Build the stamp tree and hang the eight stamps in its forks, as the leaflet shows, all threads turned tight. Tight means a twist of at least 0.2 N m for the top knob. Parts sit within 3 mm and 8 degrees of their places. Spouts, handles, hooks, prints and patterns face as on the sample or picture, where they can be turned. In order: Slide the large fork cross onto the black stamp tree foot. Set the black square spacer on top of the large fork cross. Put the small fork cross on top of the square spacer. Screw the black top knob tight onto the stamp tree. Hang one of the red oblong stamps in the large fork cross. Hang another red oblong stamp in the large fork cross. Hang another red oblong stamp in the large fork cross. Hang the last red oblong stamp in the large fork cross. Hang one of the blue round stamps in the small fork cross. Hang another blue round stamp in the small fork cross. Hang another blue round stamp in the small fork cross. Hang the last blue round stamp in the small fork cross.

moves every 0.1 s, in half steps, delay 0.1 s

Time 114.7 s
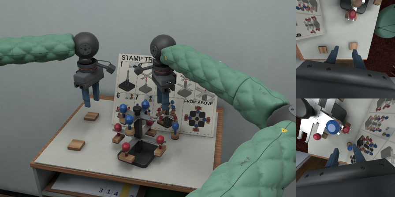C528 R517642496499600499481501598043e577595384 L448633495500600500454501411043e326581463

R550572520501526497500
R536558514501518497500
R517534507502510499500
R506514500
R501504497
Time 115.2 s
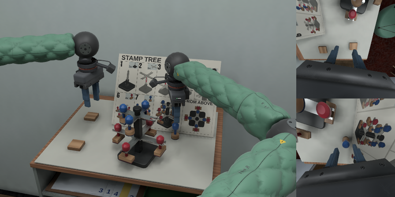C528 R525654499500600500496500600043e578600384 L448633495500600500454501411043e326581462

hold
hold
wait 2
R497500499
hold
R499500498
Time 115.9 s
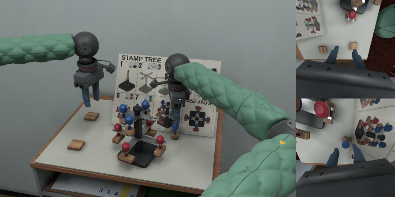C528 R525654500500600500495500600043e578600384 L448633495500600500454501411043e326581463

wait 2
R501510497
R499522498
R499532498
R499534498
R501530497
